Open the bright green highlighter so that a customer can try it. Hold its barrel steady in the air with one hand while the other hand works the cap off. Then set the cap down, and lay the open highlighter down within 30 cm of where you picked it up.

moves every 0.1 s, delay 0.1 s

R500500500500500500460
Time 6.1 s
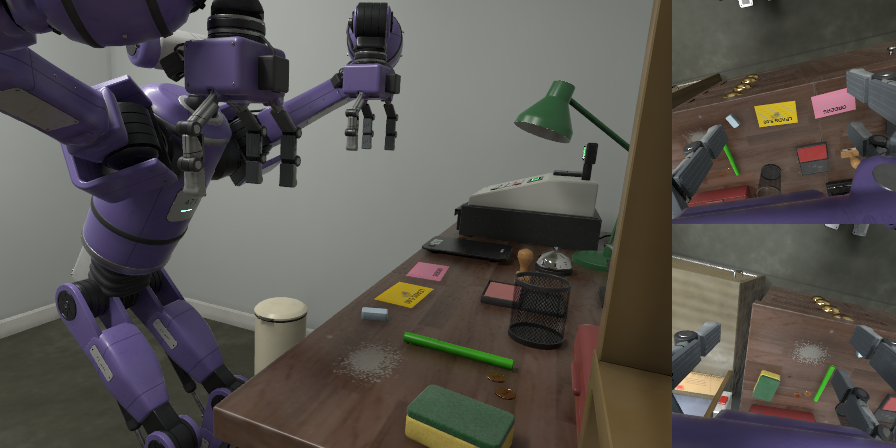C511 R470515381500600500543500590128e389475374 L514505483500600500543500590128e518458566

R504502501500500500460
R511504501500500500460
R522509502
R533514504500501500460
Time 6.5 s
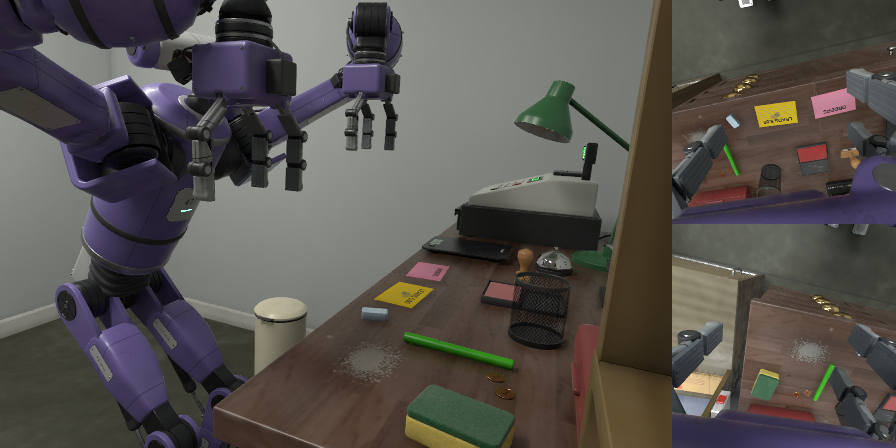C511 R473516381500600500544500590119e390475374 L514505483500600500543500590128e518458566

R541517505500501500463
R544517506
R545518506e541492504
R546518505
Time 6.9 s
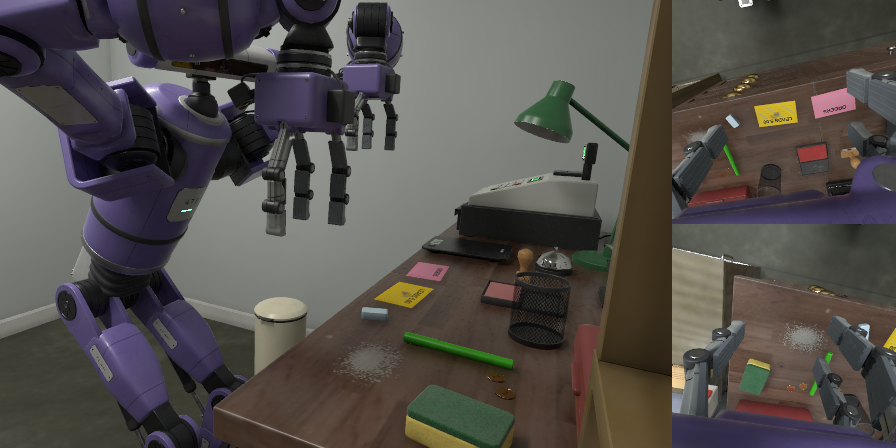C511 R491524384499600501544500590085e406472375 L514505483500600500543500590128e518458566

R546518505499501499500
R545519506
R544520506
R543521505
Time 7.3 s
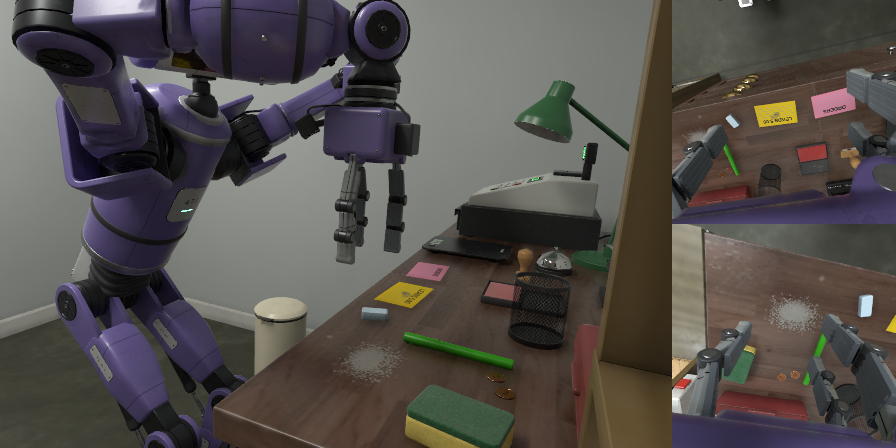C511 R510532387499600500545500589075e425471378 L514505483500600500543500590128e518458566

R542522505500501499500
R541522505e539508514
R542522505
R542521505
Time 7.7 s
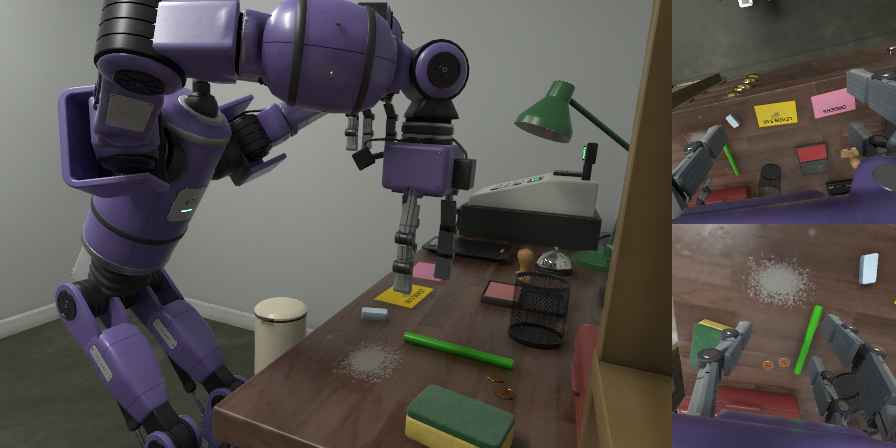C511 R528541390499600501546500589075e443474384 L514505483500600500543500590128e518458566

R541521504
R539520504499501499500
R532517503
R522512503
